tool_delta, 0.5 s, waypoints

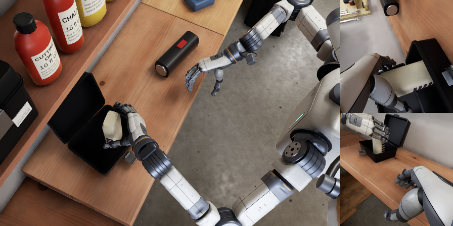R 180 905 558, -17 85 -50, -99 -16 7, 67, tips 15 6 124, 21 88 125, 4 88 125, -12 89 122, -27 90 109. L -97 872 394, -83 50 24, -27 0 -96, 96, tips 15 12 123, 21 -105 124, 4 -106 125, -12 -106 122, -29 -103 103. Camera 981, 7 89 46, 100 -8 0

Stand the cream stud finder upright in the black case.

R500500500500500500499t500501500i500499501m500500500r500500500l500501500 L500500489t500499500i500499500m500500500r500499500l500499499
